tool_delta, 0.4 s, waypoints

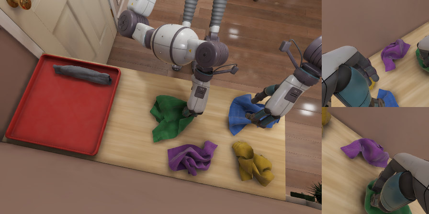R 149 713 209, -10 99 -2, -27 -5 -96, 0, tips 21 50 154, 28 66 154, 4 59 154. L 354 603 182, -16 98 7, 36 -1 93, 41, tips 21 -27 153, 30 -89 154, 6 -89 154. Base. Camera 765, 3 96 29, 100 -3 0

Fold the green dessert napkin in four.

R517494498t504526489i501484493m503495496 L500500500500500500501t500500500i500501500m500501500
